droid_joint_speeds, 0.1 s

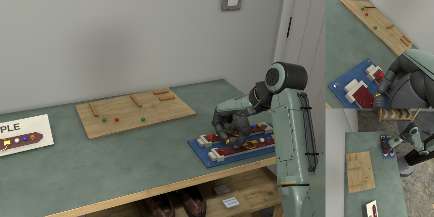R joints 39 -2 137 21 -102 -24, 434 -174 892, 1 0 -100, 100 -7 1, 0, tips 22 41 129, 24 67 131, 8 52 84, -13 49 74. Torso joints 598. Base. Camera -10 431 1393, 68 -56 -48, -64 -77 -1

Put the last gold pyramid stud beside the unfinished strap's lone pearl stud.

[0.05, -0.02, -0.02, 0.03, 0.02, -0.05, 1.00, 0.000, 0.000, 0.000, 0.000, 0.000, 0.000, 0.000, 0.000, 0.000, 0.000, 0.000, 0.000, 0.000, 0.000, 0.000, 0.00]
